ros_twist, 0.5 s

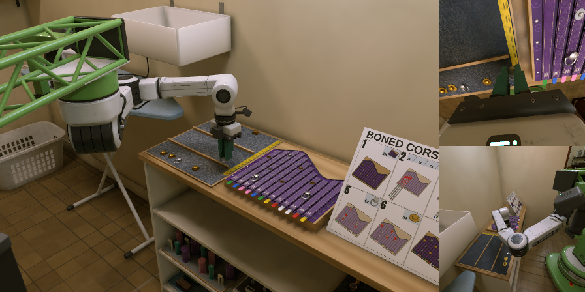R 724 -178 76, 0 0 -100, -38 -92 0, 15. Base. Camera -361 -617 752, 81 34 -48, 38 -93 -3

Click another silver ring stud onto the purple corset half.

twist: {linear: {x: 0.003, y: -0.224, z: 0.003}, angular: {x: 0.00, y: -0.01, z: -0.02}}
gripper: {position: 0.000}
cmd_vel: {linear: {x: 0.000, y: 0.000}, angular: {z: 0.000}}
